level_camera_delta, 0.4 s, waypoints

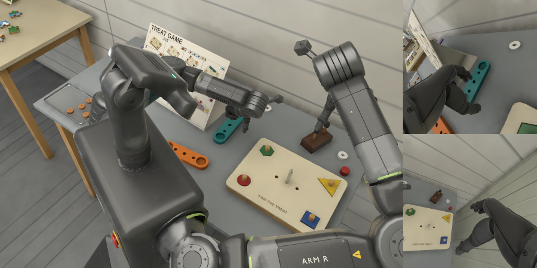R 323 551 530, 0 100 0, 85 0 52, 96, tips 15 -12 123, 21 106 124, 4 106 125, -13 107 122, -28 104 102. L 155 920 849, 0 100 0, 36 -1 -93, 67, tips 15 -6 125, 24 -87 126, 6 -88 126, -10 -40 66, -21 -39 60. Base. Camera 1010, 1 76 65, 100 -1 0

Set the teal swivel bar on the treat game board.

R500500500 L499502542501447501499t500500500i500501500m500500500r500500500l500500500 B500500500
